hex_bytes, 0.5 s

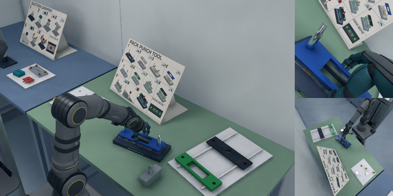R -33 966 1116, 0 100 0, 52 0 86, 56, tips 12 5 104, 20 73 106, 5 73 105. Base. Camera 1013, 0 56 83, 100 1 0

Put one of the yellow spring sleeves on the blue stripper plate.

8C58995237BD8648381757FB787800801875800801876802800800800
